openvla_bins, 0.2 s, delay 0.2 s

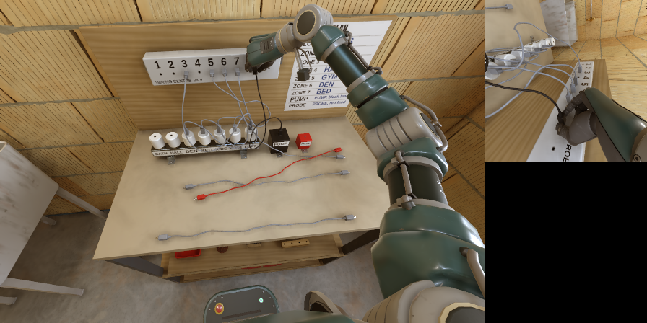R 42 -310 614, -10 -10 99, -99 12 -9, 7, tips 19 32 124, 17 63 125, 7 44 66, -10 41 59, -22 41 53. Base. Head -9 52. Camera 582, 0 -61 -79

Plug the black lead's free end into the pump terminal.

130 136 107 126 129 129 66 127 123 128 128 129 128 128 128 129 128 128 129 128 128 129 128 128 128 128 128
